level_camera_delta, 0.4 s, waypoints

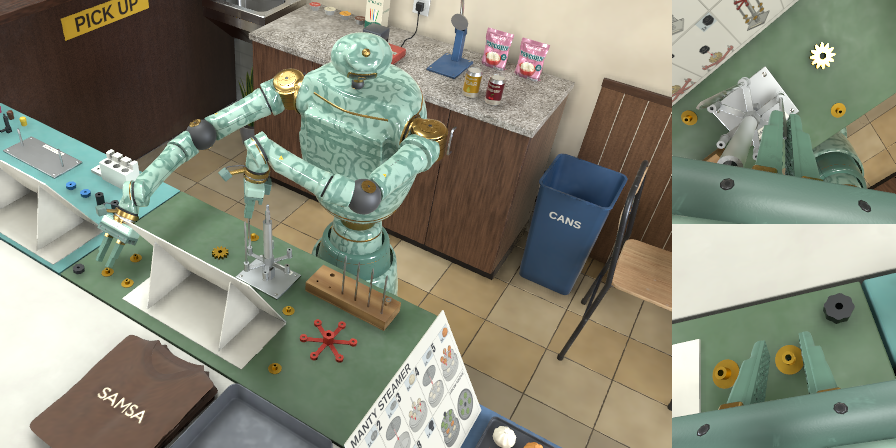R -578 1307 1384, -38 72 -58, -84 -1 54, 30. L -173 1142 1425, -17 98 -1, -13 -1 99, 5. Base. Camera 1356, 4 63 77, 100 -6 0

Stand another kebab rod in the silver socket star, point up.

R500500500 L500499500499500500495 B500501500
